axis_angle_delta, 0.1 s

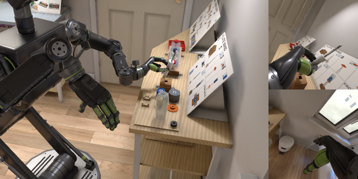R 461 -205 1106, 0 0 -100, 100 0 0, 96, tips 15 -12 123, 21 106 124, 4 106 125, -13 107 122, -28 104 102. L 482 406 951, 91 38 -19, 29 -89 -35, 15, tips 15 -33 124, 23 -64 125, 6 -63 125, -10 -42 56, -22 -42 51. Base. Camera 786 -693 1623, -32 74 -59, 91 42 3

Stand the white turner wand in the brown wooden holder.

right position: 0.0 0.0 0.0; rotation: 0.50 -0.86 -0.06 0.1
left position: 0.4 1.2 -0.1; rotation: -0.34 -0.52 0.78 11.8; gripper: 0.1; thumb: 0.2 -2.0 -0.8; index: -0.1 1.0 -0.3; middle: 0.0 1.0 -0.4; ring: 0.0 0.0 0.0; little: 0.0 0.0 0.0
base: 0.0 0.0 0.0
